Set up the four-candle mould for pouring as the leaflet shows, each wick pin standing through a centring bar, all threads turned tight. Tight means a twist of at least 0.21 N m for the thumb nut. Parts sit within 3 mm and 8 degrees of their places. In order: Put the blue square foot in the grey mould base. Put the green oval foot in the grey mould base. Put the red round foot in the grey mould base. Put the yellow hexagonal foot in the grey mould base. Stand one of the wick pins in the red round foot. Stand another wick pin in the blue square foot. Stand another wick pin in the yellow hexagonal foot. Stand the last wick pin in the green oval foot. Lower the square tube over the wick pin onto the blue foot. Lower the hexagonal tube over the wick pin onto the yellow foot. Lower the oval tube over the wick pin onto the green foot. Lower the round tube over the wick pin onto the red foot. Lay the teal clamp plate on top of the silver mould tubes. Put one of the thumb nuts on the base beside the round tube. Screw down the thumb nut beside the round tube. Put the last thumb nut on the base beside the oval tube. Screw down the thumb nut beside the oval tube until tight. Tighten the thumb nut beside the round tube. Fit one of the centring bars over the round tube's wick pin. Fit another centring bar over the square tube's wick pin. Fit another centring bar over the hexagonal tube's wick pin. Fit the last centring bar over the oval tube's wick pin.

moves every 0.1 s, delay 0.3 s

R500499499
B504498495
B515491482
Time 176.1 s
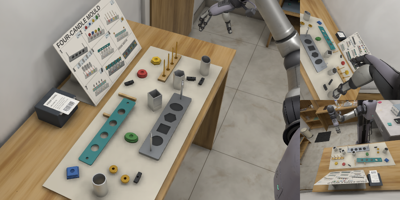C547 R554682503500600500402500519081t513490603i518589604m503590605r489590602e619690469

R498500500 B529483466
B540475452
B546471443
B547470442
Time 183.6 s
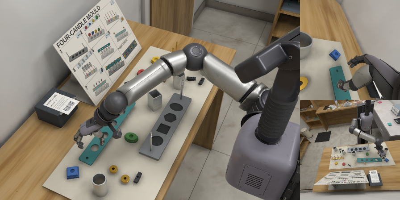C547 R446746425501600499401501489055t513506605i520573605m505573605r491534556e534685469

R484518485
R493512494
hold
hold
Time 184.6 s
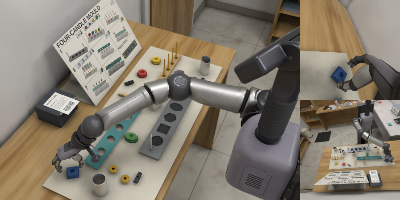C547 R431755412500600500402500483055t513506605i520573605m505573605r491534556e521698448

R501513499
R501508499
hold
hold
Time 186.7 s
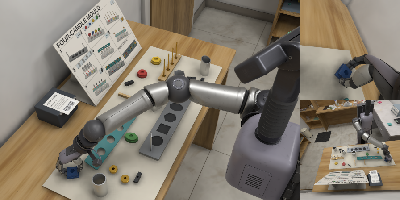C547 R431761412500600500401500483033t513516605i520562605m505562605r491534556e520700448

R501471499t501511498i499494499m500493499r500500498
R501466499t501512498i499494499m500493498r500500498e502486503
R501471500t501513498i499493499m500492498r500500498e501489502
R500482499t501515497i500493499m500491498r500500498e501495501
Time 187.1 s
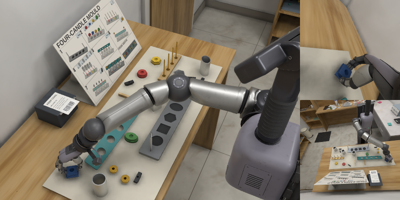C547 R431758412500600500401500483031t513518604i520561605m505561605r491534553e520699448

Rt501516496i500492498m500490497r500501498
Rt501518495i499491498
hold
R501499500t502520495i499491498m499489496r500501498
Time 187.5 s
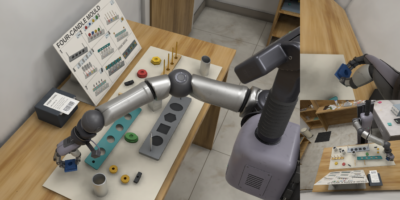C547 R431749412500600500402500483030t513518605i520560605m506561606r491534550e521695449

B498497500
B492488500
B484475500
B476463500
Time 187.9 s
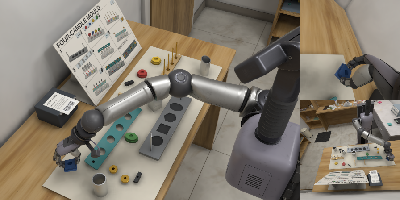C547 R432749412500600500401500483030t512518604i520560605m505561606r491536548e521695449

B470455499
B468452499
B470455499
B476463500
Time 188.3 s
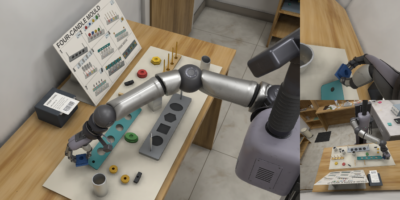C547 R446749421500600500401500483030t513518604i520560605m505561606r491536548e535695458

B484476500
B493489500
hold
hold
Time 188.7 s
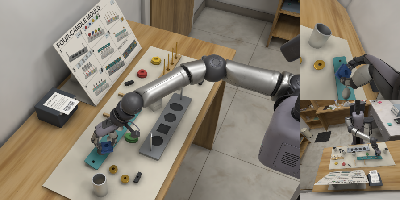C547 R462749430500600500401499483030t512518604i520560605m505561606r491536548e549695466

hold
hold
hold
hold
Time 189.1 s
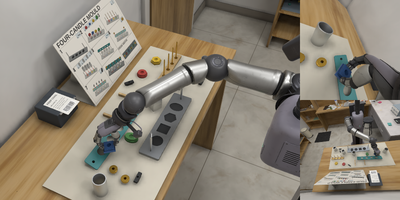C547 R462749430500600500401500483030t513518604i520560605m505561606r491536548e552695468

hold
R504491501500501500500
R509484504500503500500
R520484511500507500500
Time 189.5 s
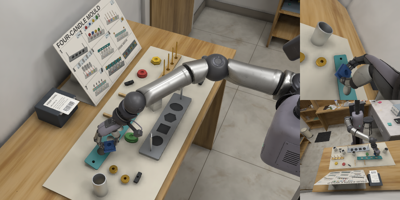C547 R462749431500600500401500483030t512518604i520560605m505561606r491536548e552695468

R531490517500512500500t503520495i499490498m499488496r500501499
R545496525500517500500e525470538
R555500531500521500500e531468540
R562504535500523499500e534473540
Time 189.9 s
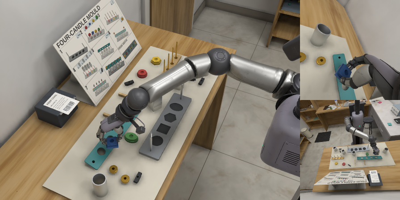C547 R466745433500600500401500488030t513518604i520560605m505561606r491536548e554691471

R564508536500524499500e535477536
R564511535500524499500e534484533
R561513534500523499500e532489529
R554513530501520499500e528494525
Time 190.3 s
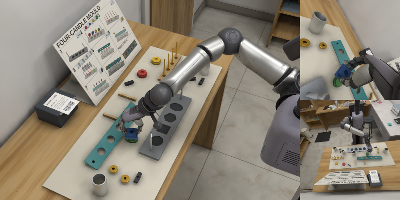C547 R484746444500600500401500512029t514518604i520560605m505560606r491537547e563681484

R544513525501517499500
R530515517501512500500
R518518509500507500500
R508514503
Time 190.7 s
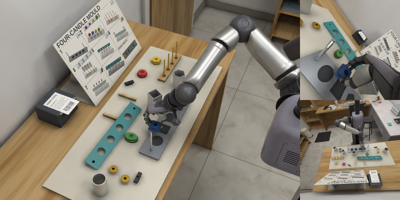C547 R505750455500600500407500537029t514518604i520560605m505560606r491537547e575676495

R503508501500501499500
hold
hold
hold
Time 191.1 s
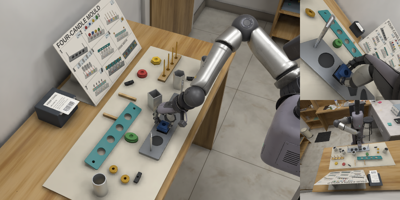C547 R511755458500600500411500545029t514518604i520560605m505560606r491537547e578677498

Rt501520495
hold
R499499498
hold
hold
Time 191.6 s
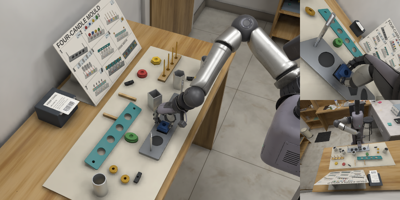C547 R511756459500600500411500545029t513518604i520560605m505560606r491537547e578678498

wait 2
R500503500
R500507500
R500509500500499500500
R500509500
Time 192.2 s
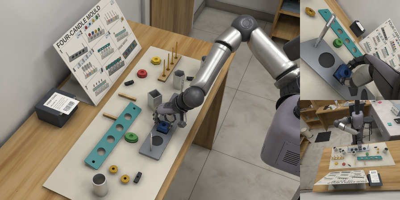C547 R511756458500600500411500545029t513518604i520560605m505560606r491537547e578678498

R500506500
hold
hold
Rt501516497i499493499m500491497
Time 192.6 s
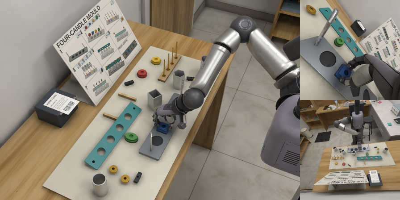C547 R510758459500600500410500544029t513518604i520560605m505560606r491537547e577679498

Rt500505499i500498499m500497499
Rt500499500i500501500m500501500
Rt500498500i500502500m500503500
Rt500497500i500503500m500504500
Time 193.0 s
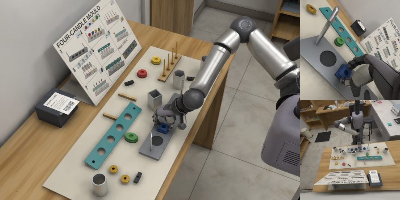C547 R510759459500600500410500544030t513517605i520559605m505560605r491537547e577679498

Rt500496500i500505500m500505501
R500500499t500488500i500514500m500512500r500499504
Rt500482499i500521499m500516500r500497505
Rt500487500i500514500r500498505
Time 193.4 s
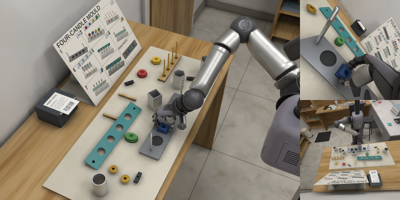C547 R511759459500600500410500544036t513514605i520562605m505563605r491537547e577679498

Rt500494500i500505500r500499504
Rr500500504
Rt500501500
R500497499
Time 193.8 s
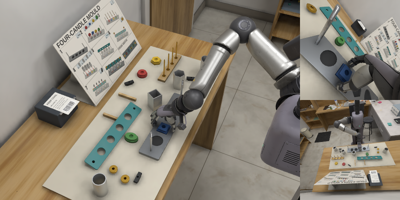C547 R510759459500600500410500544067t512499604i520580605m505578606r491534551e577679498

R499487499
R495477497
R484474494500499500500
R470478489501497500500
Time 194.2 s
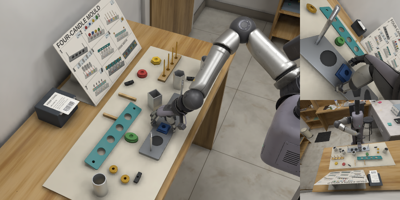C547 R510759459500600500410500544068t512499605i520580605m505580605r491534555e577679498

R453486483501496500500e474504478
R441493479500495500500
R439499478500495500500
R446503481500495501500
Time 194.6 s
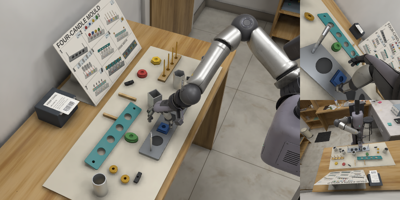C547 R506752457500600500410500543068t512499605i520580605m505580605r491534555e576676496

R462509486
R478514491500498501500
R491513496
hold
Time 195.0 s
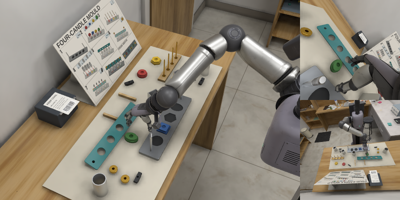C547 R486751451501600500408501538068t512499605i520580605m505580605r491534555e564680485

hold
R500500499
hold
hold
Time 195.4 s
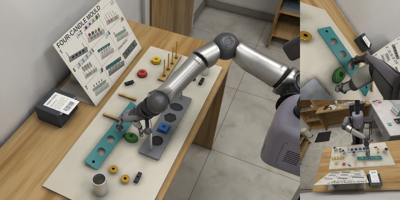C547 R480755449501600500407500537068t512499605i520580605m505580605r491534555e560684481

R501506499
R501512499
R501517499
R501516499e497512501
R501511499e498509501
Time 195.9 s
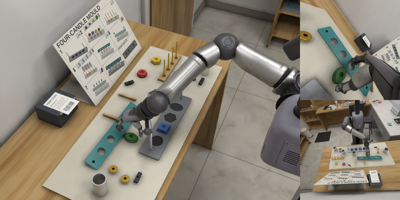C547 R480755449500600500407500537068t512499605i520580605m505580605r491534555e560684481

hold
Rm501500500
hold
hold
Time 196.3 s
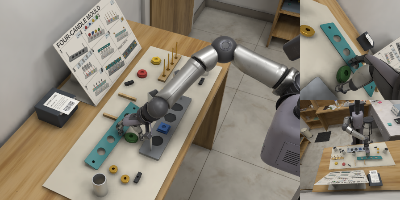C547 R480761449500600500407500537068t512499605i520580605m505580605r491534555e559687481

Rt500508500i500492500m500492500
Rt500511500i500489500m500488500
Rt500511500i500489500m500488500
Rt500510500i500491500m500495500
Rt500503500i500495500m500495500
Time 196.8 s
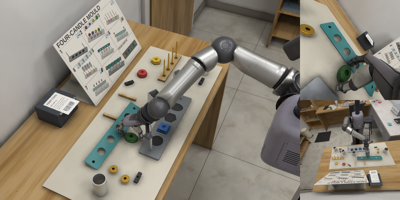C547 R480761449500600500407500537060t512503605i520575606m505575605r491534555e559687481

Rt500501500i500499500m500498500
Rt501507499i499497499m500496499r500500499
Rt501509499r500500497
R502494501t501512498i499494499m500494499
R504484503t500512499m500492499
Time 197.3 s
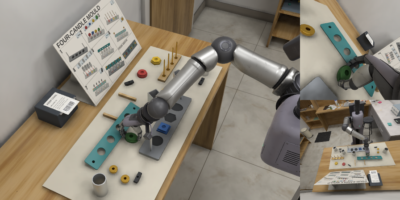C547 R480761449500600500407500537044t512510605i520566606m505567605r491534555e559687481

R512475510t500513498i500493499m500491498r500500498
R524471520500501500500t500514498i500492499m500490498r500500498
R537472531500502500500t501516497r500500498e535477535
R547473539500503500500t501517497i499492499m500489497r500500498e545479541
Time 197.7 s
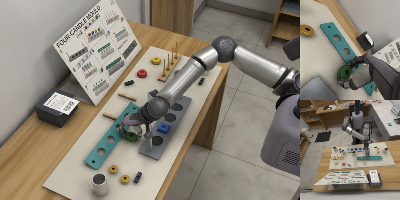C547 R481759449500600500407500536042t513512604i520566605m505567605r491534553e560686482

R552474543500503500500t501519497i499492499r500501498e553482543
R554474545500503500500e559484541
R555477546500503499500m499488497r500501498e562490538
R556482547500503499500t502517497m499489497e566497535
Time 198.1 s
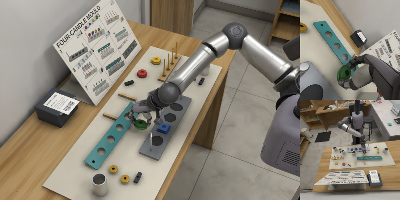C547 R491750458500600500408500538041t512512604i520564605m506566606r491534550e570679492

R552491544500503499500t502516497e563506531
R546501538500503499500t502515497i499493499m500490497r500501499
R535514528t501514498
R522528517i499494500m500491498
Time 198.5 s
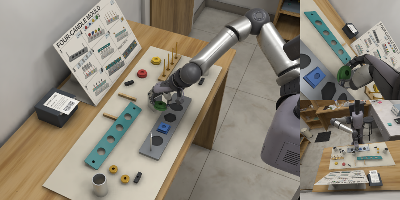C547 R510742474499600500409499542040t512512604i520564605m505566606r491535548e591675505

R511535508t501515498
R504536503t501511499i499496500m500493499
R501527500t501510499
R500515499
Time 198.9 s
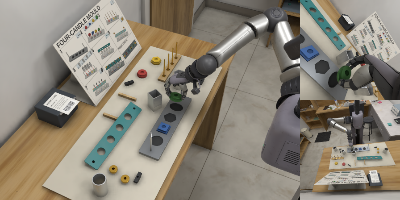C547 R523745485500600500410500544041t512512604i520564605m505566605r491536547e607679512

Rt500510499
Rt500509499
Ri500496499m501494498
hold
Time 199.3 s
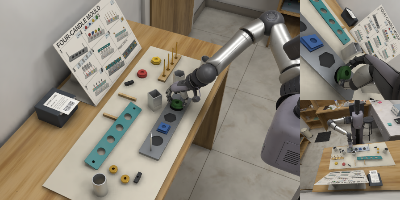C547 R524756486500600500410500544041t513512604i520564606m505566606r491536547e605683513

R500501499500501500500
R499503499500503500500t500511499m500493498
R499506499t501512499m500492498
R499508499i499495500
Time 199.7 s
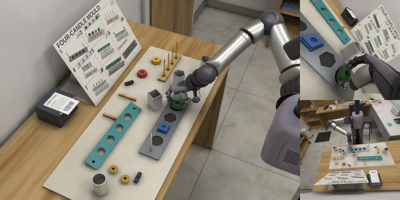C547 R524756486500600500410500544041t512511604i521564605m505566606r491536547e605683513

R499508499
hold
hold
Rt501514498
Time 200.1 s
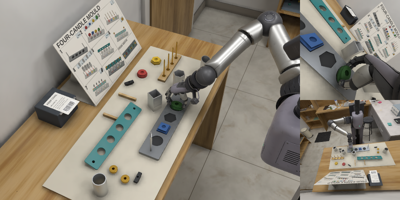C547 R524758486500600500411500546041t512511605i521564606m506566606r491536547e603684513

Rt501515498i499495499m500492498
Rt502516498m500491498
Rt501508499i499497499m500495499
Rt500499500i500500501m500499500
R500500499t500498500i500502500m500502500
Rt500497500i500503500m500503500
Rt500497500i500504500m500505500
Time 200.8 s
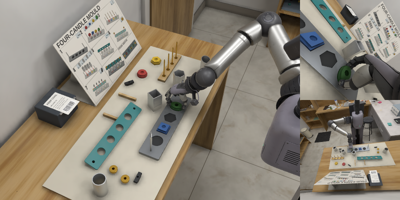C547 R524759486500600500411500546041t512511605i520564605m505566605r491536547e603684513

Rt500493500i500511500m500508500r500499502
Rt500495500m500507500r500498505
Rr500498506
Ri499501500r500499505
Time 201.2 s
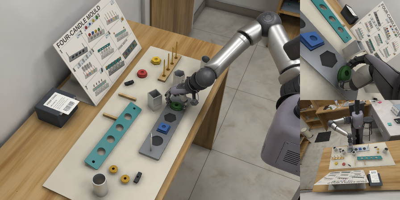C547 R524759486500600500411500546047t512508605i520567606m505569605r491536547e603684513

Rr500499504
Rt501500500
hold
R500493499
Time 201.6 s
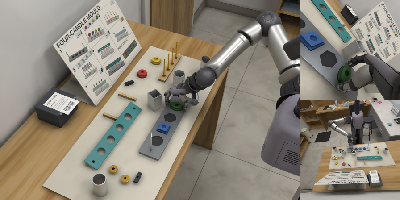C547 R524759486500600500411500546060t512503605i520576606m505576605r491534553e603684513

R500483500
R497470504500501500500
R492459511500502500500e512490499
R484455522500504500500e509489498
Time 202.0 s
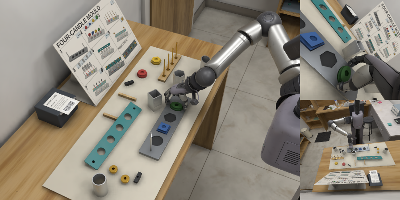C547 R524758486500600500411501546060t513503605i520575606m505576605r491533555e603684513

R476457535500505500500
R468469545501506500500
R463485552501506500500
R461501556501507500500
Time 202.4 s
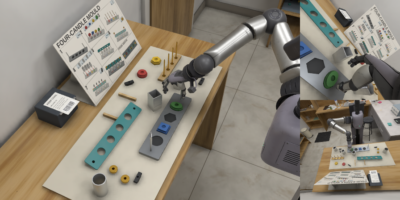C547 R521745491500600500413500549060t513503605i520575606m505576605r491533555e606680513

R461513558500507500500
R461519557500508501500e465517494
R461522556501508501500e461523492
R463522553501507501500e460527490
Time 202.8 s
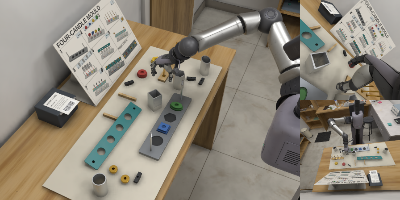C547 R508740509501600500417501555060t513503605i520575606m505576605r491533555e601678511

R467520548501506501500
R475520537501505501500
R484521523
R492518511
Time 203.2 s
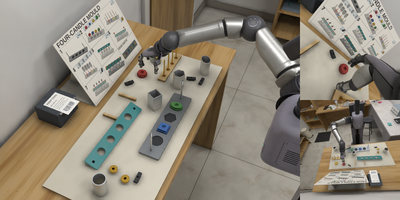C547 R495747528501600499422501562060t513503605i520575606m505576605r491533555e589685508

R497511504
hold
hold
hold
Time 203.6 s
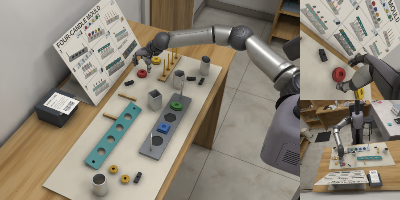C547 R490754537500600500424500565060t513503605i520575606m505576605r491533555e579692505

R500506498
R500512498
R500516498
R500515499
R501510499
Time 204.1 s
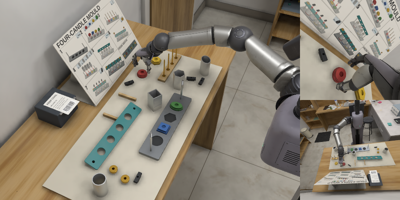C547 R489756537500600500424500565060t513503605i520575606m505576605r491533555e578694504

hold
hold
hold
R500499499
